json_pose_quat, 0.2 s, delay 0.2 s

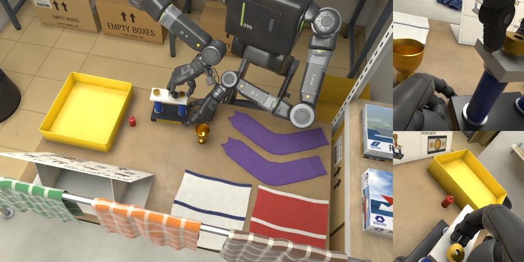R 413 -137 153, 2 -3 -100, 56 -83 4, 31, tips 15 24 124, 23 70 126, 6 69 125, -10 41 63, -22 39 58. L 405 -122 18, 30 -71 -64, -92 -39 0, 50, tips 15 -2 124, 15 -91 125, 6 -45 63, -10 -43 56, -22 -41 51. Base. Camera 1098 304 1173, -47 -26 -84, -50 87 1
{"right": {"position": [0.413, -0.137, 0.153], "rotation": [0.017, 0.956, 0.293, 0.005], "gripper": 0.031, "thumb": [0.015, 0.024, 0.124], "index": [0.023, 0.070, 0.126], "middle": [0.006, 0.069, 0.125], "ring": [-0.010, 0.041, 0.063], "little": [-0.022, 0.039, 0.058]}, "left": {"position": [0.405, -0.122, 0.018], "rotation": [0.233, 0.756, -0.499, 0.354], "gripper": 0.050, "thumb": [0.015, -0.002, 0.124], "index": [0.015, -0.091, 0.125], "middle": [0.006, -0.045, 0.063], "ring": [-0.010, -0.043, 0.056], "little": [-0.022, -0.041, 0.051]}, "base": [0.000, 0.000, 0.000]}

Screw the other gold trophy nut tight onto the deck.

{"right": {"position": [0.412, -0.138, 0.153], "rotation": [0.015, 0.848, 0.530, 0.009], "gripper": 0.030, "middle": [0.006, 0.070, 0.126], "ring": [-0.010, 0.041, 0.065], "little": [-0.022, 0.039, 0.059]}, "left": {"rotation": [0.232, 0.756, -0.499, 0.354], "gripper": 0.035, "thumb": [0.017, -0.038, 0.121], "index": [0.018, -0.054, 0.120]}}
